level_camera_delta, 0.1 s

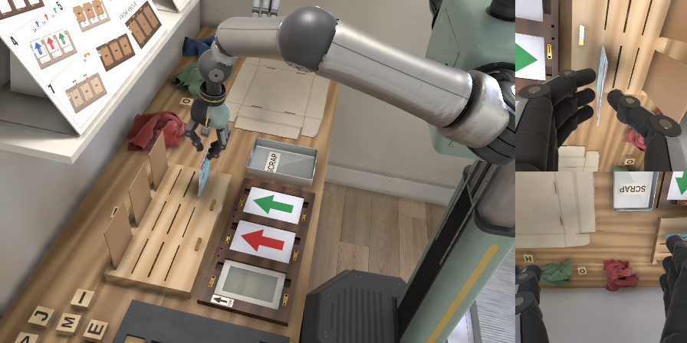R 67 555 1196, 0 100 0, -15 0 -99, 126, tips 0 -75 145, 23 74 147, 0 74 147, -23 74 147. L -70 766 900, -8 100 1, -99 -9 14, 12, tips 0 16 145, 23 -15 147, 0 -14 147, -23 -15 147. Base. Camera 963, 5 68 73, 100 -8 0

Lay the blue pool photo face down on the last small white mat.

R500500501 L488508502500506500501t500500500i500500500m500500500r500500500 B500500500
